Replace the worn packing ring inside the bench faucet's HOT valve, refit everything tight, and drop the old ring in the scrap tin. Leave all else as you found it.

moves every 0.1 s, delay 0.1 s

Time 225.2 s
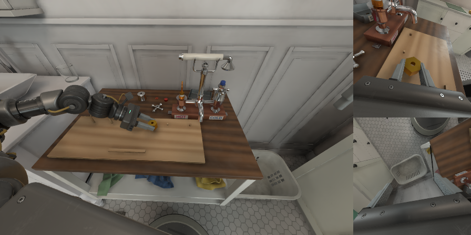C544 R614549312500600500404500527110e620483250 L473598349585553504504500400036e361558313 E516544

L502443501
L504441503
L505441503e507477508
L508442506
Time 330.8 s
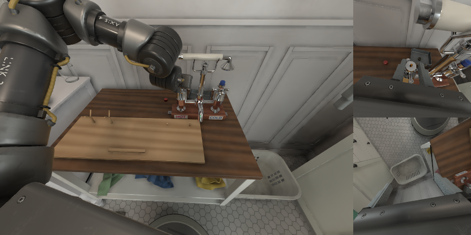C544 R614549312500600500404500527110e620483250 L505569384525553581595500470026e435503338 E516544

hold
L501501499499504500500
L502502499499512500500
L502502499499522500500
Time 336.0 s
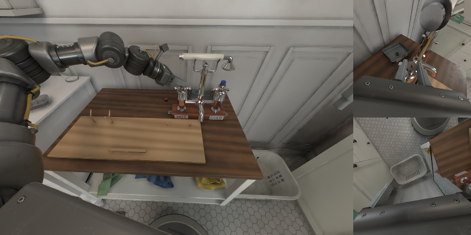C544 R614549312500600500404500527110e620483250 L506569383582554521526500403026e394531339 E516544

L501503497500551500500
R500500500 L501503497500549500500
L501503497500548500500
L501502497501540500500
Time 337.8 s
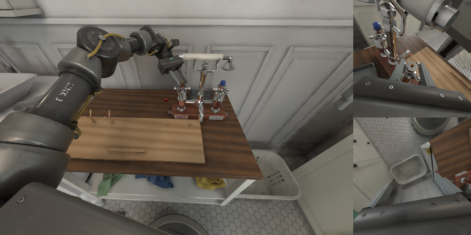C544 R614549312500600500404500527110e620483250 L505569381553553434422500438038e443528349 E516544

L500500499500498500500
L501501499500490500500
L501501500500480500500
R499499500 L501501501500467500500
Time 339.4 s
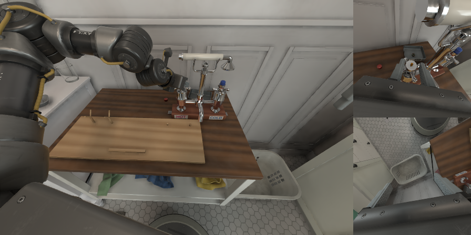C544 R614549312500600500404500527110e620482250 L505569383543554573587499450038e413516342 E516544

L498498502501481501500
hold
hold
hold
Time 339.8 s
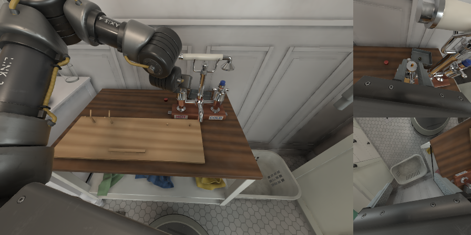C544 R614550312500600500404500527110e620483250 L505569384526553581595500470027e434503338 E516544

hold
L501501500500501500500
R500500500 L502501500499508500500
L502501500499518500500
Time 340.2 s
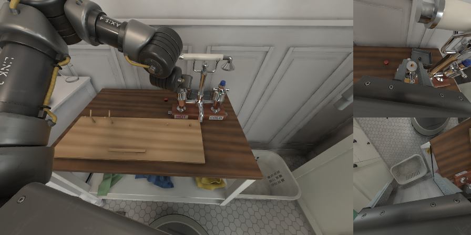C544 R614549312500600500404500527110e620483250 L505569384526553581595500469026e435503338 E516544

L503502499499528500500e427534506
L503502499499535500500
L504502498499540500500
L504502498499547500500
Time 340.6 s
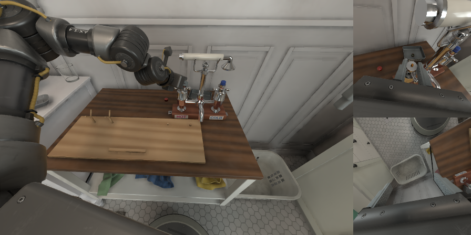C544 R614549312500600500404500527110e620482250 L506569384554553565577501436026e412514340 E516544

L504502497499553500500e456539494
L503502497500556499500e484525500
L503502497500556499500
L503502496500554500500
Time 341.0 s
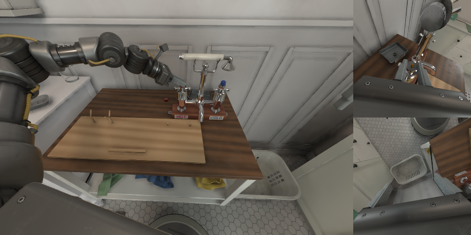C544 R614549312500600500404500527110e620482250 L506569382583553515518500402026e394529338 E516544

R500500500 L502503497500553500500
L501503497500551500500
R500500500 L501503497500549500500
L501502497501541500500
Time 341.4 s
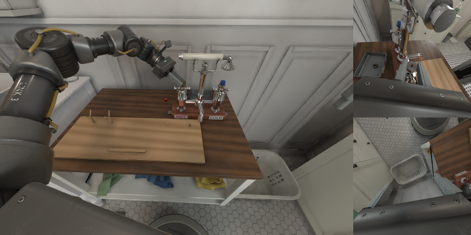C544 R613549312500600500404500527110e620482250 L505569381573553457450500414025e413527346 E516544

L501502497500531500513
L501502498500518500500
hold
hold
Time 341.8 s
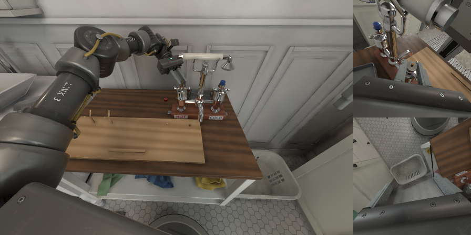C544 R614549313500600500404500527110e620482250 L505569381552553433422500438025e443528349 E516544

R500500499 L502502498500500500500
hold
L501499500500499500500
L500499501500491500500
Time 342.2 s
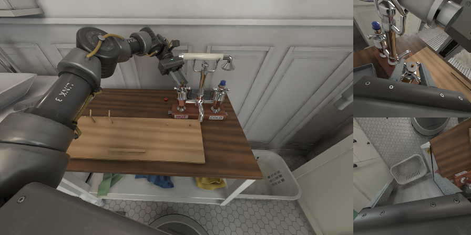C544 R614549312500600500404500527110e620482250 L506569381553553433422500438038e443528349 E516544

L500500501500482500500
L500500502500468500500
L501500502500458500500
L500499503501451500500e404515483
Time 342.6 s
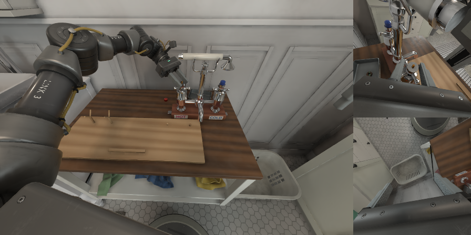C544 R614549312500600500404500527110e620483250 L507570381573553456449499414038e420527347 E516544

L499498503501449500500
L500497503501447500500
L500498503500446500500
L499499503500444500500
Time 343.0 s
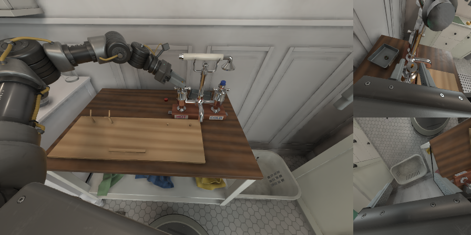C544 R614549312500600500404500527110e620483250 L507570382584554505506500400038e398532341 E516544

R501500500 L498499504500443500500
L498499503501445500500
L498498503501451500500
L499498502501458500500
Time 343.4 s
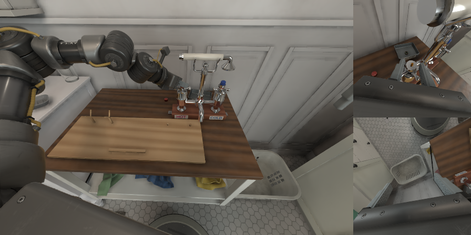C544 R614549312500600500404500527110e620482250 L506570383555554563576499435038e406522341 E516544

R500500500 L499499502501465500500e584450498
L499498502501471501472e580451489
L498498502501481501500
hold
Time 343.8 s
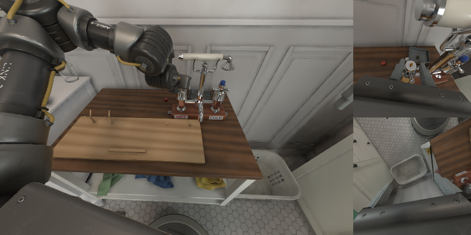C544 R614550312500600500404500527110e620483250 L505569384528553580595500468031e432505339 E516544

hold
L501501500500501501500
L501501500500508501500
L502501499499517500500e454517505
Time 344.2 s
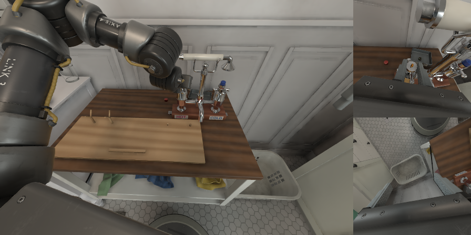C544 R614549312500600500404500527110e620483250 L505569384527553581595500468027e434505339 E516544

R500500500 L503502499499528500500
L503502498499534500500
L503502498499540500500
L504502498498547500500
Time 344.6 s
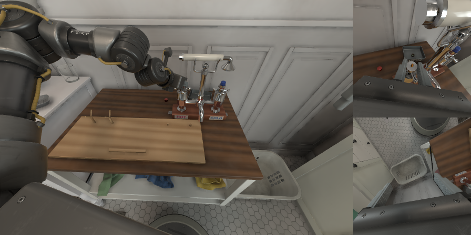C544 R614549312500600500404500527110e621483250 L506569384558553562572501431027e405521340 E516544

L504502497499553500500e458538493
L503502497500555499500e484524499
L503502496500555499500
L502502496500554500500
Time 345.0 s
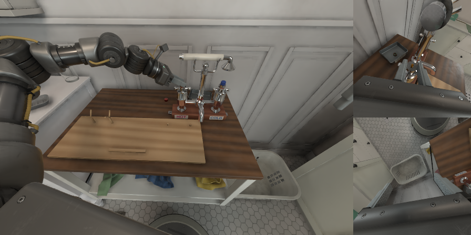C544 R614549312500600500404500527110e620483250 L506569382583553516519500402026e394530338 E516544

R501500500 L501503497500552500500
L501503497500549500500
R499500500 L500503497500547500500
L500502497500540500500
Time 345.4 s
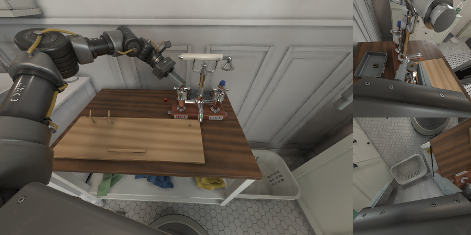C544 R614549313500600500404500527110e620483250 L505569381574553459451500413026e413528346 E516544

L501502498500532500500
L501502498500520500500
hold
R499499499 L501502498500502500500
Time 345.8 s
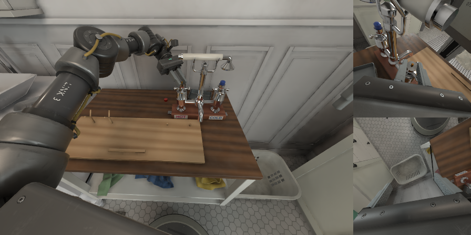C544 R613550313500600500404500527110e620483250 L505569381553553434422500437025e441528349 E516544

L502502498
R501500499
L500500500500500500500
hold
hold
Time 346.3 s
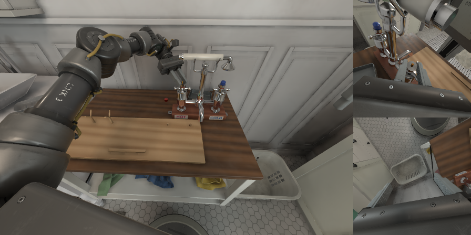C544 R614550312500600500404500527110e620483250 L505569381553553434422500438025e443529349 E516544

hold
L501500500500500500513
hold
hold
hold
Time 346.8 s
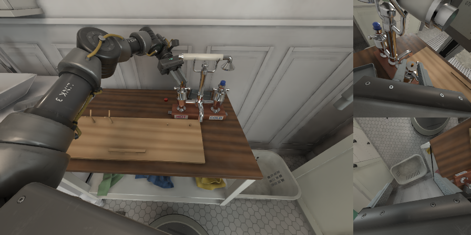C544 R614549312500600500404500527110e620483250 L505569381553553433422500438036e443529349 E516544

L500500500500498500500
L500501499500491500500
L501501500500481500500
R499499500 L501501500500468500500
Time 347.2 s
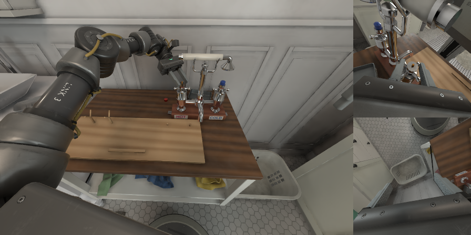C544 R614550312500600500404500527110e620483250 L506570381557553437426500432038e435527349 E516544

L500500501500459501500
L500500502500452501500
L500498504501450500500
L500497504501447500500
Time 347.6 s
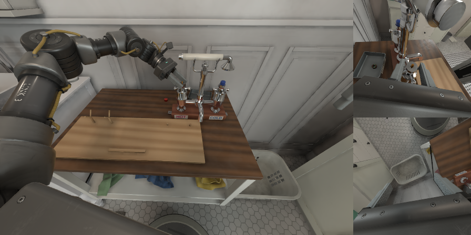C544 R614549313500600500404500527110e620482250 L507570381581554475471499404038e404532344 E516544

L500497504501445500500
L499498503500444500500e483492490
L498499503500443499500
L498499503500445499500
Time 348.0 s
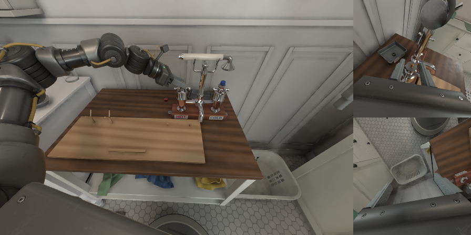C544 R614549313500600500404500527110e620483250 L506570383579554528533500406038e394534340 E516544

L498499502501452500500
L499499503501458501500
L499498502501465501500e584447498
L499498502502472501472e578448488
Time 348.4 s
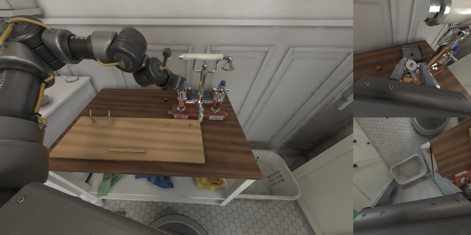C544 R614549313500600500404500527110e620483250 L505570383542554573587499450038e421514343 E516544

R500500499 L498498502501482501500
L498499501501491501500
L501499500500497500500
L501499500500500500500
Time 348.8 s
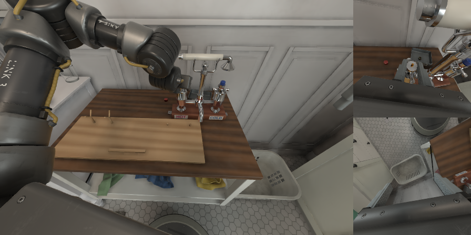C544 R614550312500600500404500527110e620483250 L505569384526553581595500469027e434506340 E516544

L501499499499508500500
L502500499499518500500
L503501499499528500500e428533505
L503501498499534500500
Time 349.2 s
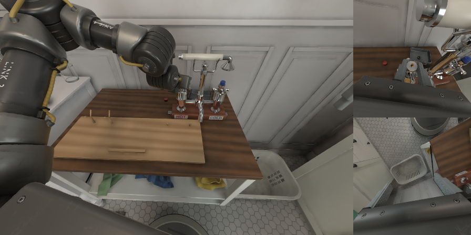C544 R614550312500600500404500527110e620483250 L505570384533553578592501460027e426509341 E516544

L503501498499540499500
L504501498499547499500
L504501497499553499500
L503500497500555499500e485523499
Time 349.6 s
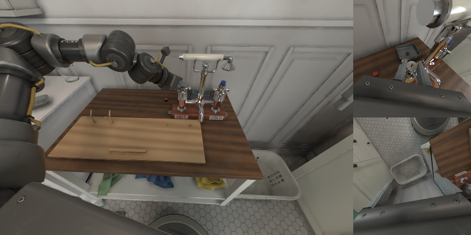C544 R614549312500600500404500527110e621483250 L506570383567554551560500420027e398526340 E516544

L503500497500555500500
L503501496500553500500
R500500500 L501501496500551500500
R499499500 L501501497500549499500
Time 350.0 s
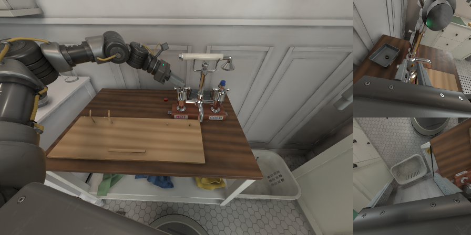C544 R614550312500600500404500527110e620483249 L506569382583554485483500402027e405530343 E516544

L500501497499548499500
L500501498500540500500
L500500498500531500500
L500500498500519500500
